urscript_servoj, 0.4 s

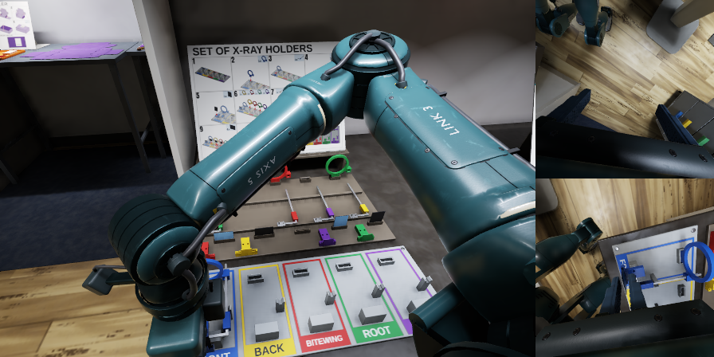R joints 105 19 -105 128 -84 74 36, 279 -31 79, -1 -1 -100, 93 -36 -1, 14. L joints 24 113 -4 125 120 -95 31, 285 379 242, 0 0 -100, 0 100 0, 110. Torso joints 276. Base. Head -29 37. Camera 105 -42 463, 70 -39 -60, -48 -87 0
servoj([1.8383, 0.3347, -1.8331, 2.2254, -1.4576, 1.2857, 0.6329]) # right
rq_move(222) # right
servoj([0.4262, 1.9654, -0.0624, 2.1776, 2.0892, -1.6664, 0.5362]) # left
rq_move(0) # left
set_torso([0.276])
set_base([0.000, 0.000, 0.0000])
set_head([-0.5060, 0.6467])

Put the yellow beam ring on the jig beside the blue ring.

servoj([1.8507, 0.3393, -1.8161, 2.2263, -1.4354, 1.2971, 0.6275]) # right
rq_move(218) # right
servoj([0.4272, 1.9654, -0.0631, 2.1780, 2.0892, -1.6664, 0.5363]) # left
set_head([-0.5036, 0.6467])
